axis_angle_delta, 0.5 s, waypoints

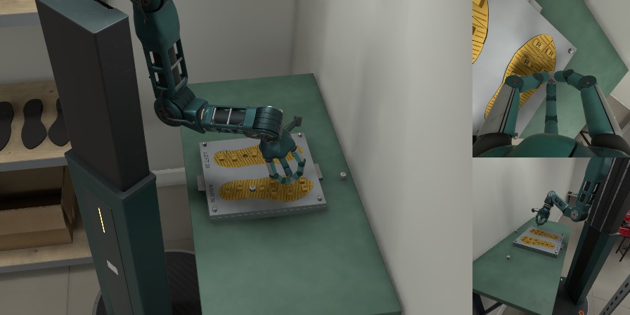R 239 -302 104, 17 -34 -92, -55 -81 20, 11, tips 0 -13 152, 13 7 152, -12 7 153. Base. Camera -733 -1008 1339, 52 49 -70, 68 -73 0

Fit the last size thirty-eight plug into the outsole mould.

position: -0.5 6.7 1.0; rotation: -0.43 0.25 0.87 55.8; gripper: 0.0; thumb: 0.0 0.7 -0.4; index: -0.9 -0.5 -0.5; middle: 1.0 -0.6 -0.5
base: 0.0 0.0 0.0
